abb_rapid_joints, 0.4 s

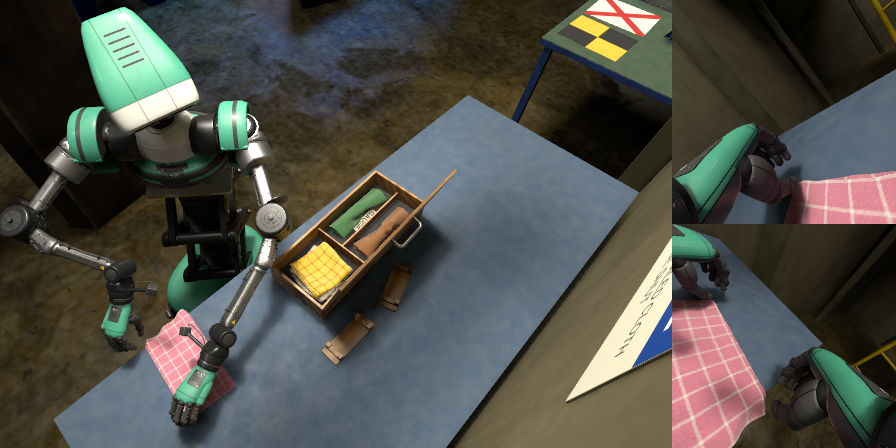R joints 72 42 -79 109 30 -83 94, 545 -114 860, 10 12 -99, 92 -40 4, 23, tips 15 28 124, 21 65 126, 4 66 125, -13 66 122, -27 68 110. L joints 81 21 -94 52 48 -4 37, 755 42 861, 46 -27 -85, -73 43 -53, 22, tips 15 -28 125, 21 -66 125, 4 -65 125, -12 -66 122, -27 -68 109. Torso joints 238. Base. Camera 1021 388 2069, -56 7 -82, 9 100 2
T_ROB_R: MoveAbsJ [71.7,42.1,-79.1,109.5,30.1,-82.5,94.5], vmax, fine, tool0;
T_ROB_R: g_MoveTo 23.0;
T_ROB_R: Set_thumb [15.0,27.6,124.0];
T_ROB_R: Set_index [21.0,65.4,125.9];
T_ROB_R: Set_middle [4.0,65.9,124.9];
T_ROB_R: Set_ring [-12.9,65.7,121.6];
T_ROB_R: Set_little [-27.1,67.9,109.6];
T_ROB_L: MoveAbsJ [80.9,20.9,-94.3,52.3,47.8,-4.0,36.7], vmax, fine, tool0;
T_ROB_L: g_MoveTo 22.4;
T_ROB_L: Set_thumb [14.9,-28.0,124.5];
T_ROB_L: Set_index [20.8,-65.6,125.3];
T_ROB_L: Set_middle [4.1,-65.1,125.1];
T_ROB_L: Set_ring [-12.3,-65.9,121.7];
T_ROB_L: Set_little [-27.4,-67.9,109.3];
Set_torso [238.2];
Set_base [0.0,0.0,0.0];

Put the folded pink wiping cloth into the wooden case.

T_ROB_R: MoveAbsJ [75.9,44.8,-77.5,112.0,33.3,-83.4,90.4], vmax, fine, tool0;
T_ROB_R: Set_thumb [15.1,27.8,124.0];
T_ROB_R: Set_index [21.0,65.8,125.3];
T_ROB_R: Set_middle [4.1,66.4,125.7];
T_ROB_R: Set_ring [-12.8,65.8,121.6];
T_ROB_R: Set_little [-27.7,67.6,109.5];
T_ROB_L: MoveAbsJ [77.2,22.1,-80.7,58.2,38.0,-11.7,37.1], vmax, fine, tool0;
T_ROB_L: g_MoveTo 22.2;
T_ROB_L: Set_thumb [14.8,-28.3,124.4];
T_ROB_L: Set_index [20.8,-66.0,124.9];
T_ROB_L: Set_middle [3.3,-65.0,125.0];
T_ROB_L: Set_ring [-12.1,-66.4,121.4];
Set_base [-0.1,0.1,0.0];
